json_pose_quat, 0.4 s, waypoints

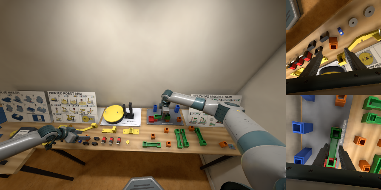R 620 -213 79, 0 0 -100, -100 9 0, 38. L 486 427 81, 35 -23 -91, 54 84 0, 77. Base. Camera 138 -4 814, 72 -5 -69, -6 -100 0
{"right": {"position": [0.620, -0.213, 0.079], "rotation": [0.000, -0.674, 0.738, 0.000], "gripper": 0.038}, "left": {"position": [0.486, 0.427, 0.081], "rotation": [0.207, 0.276, 0.936, -0.061], "gripper": 0.077}, "base": [0.000, 0.000, 0.000]}

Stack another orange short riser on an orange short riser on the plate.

{"right": {"position": [0.593, -0.218, 0.155], "rotation": [0.001, -0.666, 0.746, -0.001]}}
